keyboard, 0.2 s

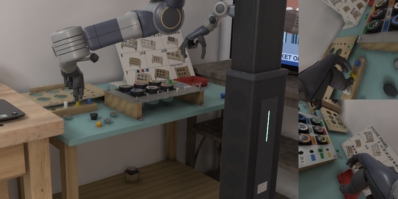R 204 327 1875, 0 100 0, -97 0 26, 62, tips 15 8 124, 24 85 125, 6 85 125, -10 40 66, -21 39 60. L -272 436 1556, 0 100 0, -5 0 -100, 19, tips 15 -31 124, 24 -66 125, 6 -66 125, -10 -40 66, -22 -39 59. Base. Camera 500, 0 27 96, 100 -1 0

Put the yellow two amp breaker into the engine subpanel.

L> a1 f10 x12 thumb 2 -12 -4 index -1 6 -2 middle 0 6 -2 ring 1 0 -3 little 1 -1 -3
